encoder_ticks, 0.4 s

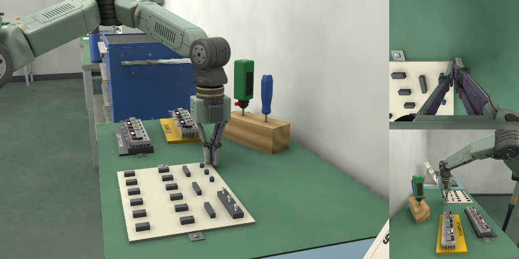R joints -38 112 106 103 71 71 -150, 723 -92 783, 0 0 -100, 100 3 0, 1. Torso joints 597. Base. Camera 499 -941 1130, 20 93 -30, 98 -22 -1
1615,3317,3257,3215,2859,2850,342,1,597,0,0,2048

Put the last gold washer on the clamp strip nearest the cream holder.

1547,3299,3146,3246,2861,2934,427,0,596,0,0,2048
